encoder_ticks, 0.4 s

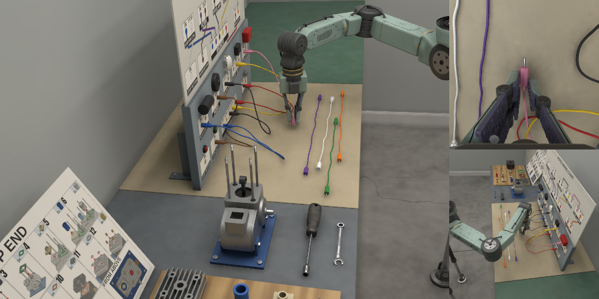R joints 51 94 -85 110 96 -93 -44, 696 31 36, 0 1 -100, 98 22 0, 12. Torso joints 609. Base. Camera 513 1501 812, 24 -82 -52, -97 -23 -8
2633,3120,1082,3295,3137,990,1546,12,609,0,0,2048

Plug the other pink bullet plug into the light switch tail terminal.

2740,3137,1175,3360,3228,988,1750,0,611,0,0,2048
